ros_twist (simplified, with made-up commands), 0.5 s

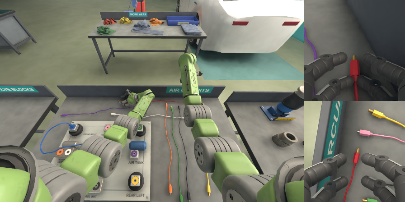R 681 -245 147, 7 -29 -95, -98 -22 0, 19, tips 18 -18 147, 18 18 147, -18 17 147, -18 -17 147. L 665 260 27, 22 85 -48, 97 -24 0, 20, tips 18 18 147, 18 -18 147, -18 -8 145, -18 11 146. Base. Camera 110 2 719, 63 2 -78, 3 -100 0

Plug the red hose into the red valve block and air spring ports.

right_twist: {linear: {x: 0.000, y: 0.000, z: 0.000}, angular: {x: 0.00, y: 0.00, z: 0.00}}
right_gripper: {position: 0.020}
right_thumb: {thumb_x: 0.000, thumb_y: 0.000, thumb_z: 0.000}
right_index: {index_x: 0.000, index_y: 0.000, index_z: 0.000}
right_middle: {middle_x: 0.000, middle_y: 0.000, middle_z: 0.000}
right_ring: {ring_x: 0.000, ring_y: 0.000, ring_z: 0.000}
left_twist: {linear: {x: 0.000, y: 0.000, z: 0.017}, angular: {x: 0.00, y: 0.00, z: 0.00}}
left_gripper: {position: 0.020}
left_thumb: {thumb_x: 0.000, thumb_y: 0.000, thumb_z: 0.000}
left_index: {index_x: 0.000, index_y: 0.000, index_z: 0.000}
left_middle: {middle_x: 0.000, middle_y: -0.014, middle_z: 0.008}
left_ring: {ring_x: 0.000, ring_y: 0.000, ring_z: 0.000}
cmd_vel: {linear: {x: 0.000, y: 0.000}, angular: {z: 0.000}}
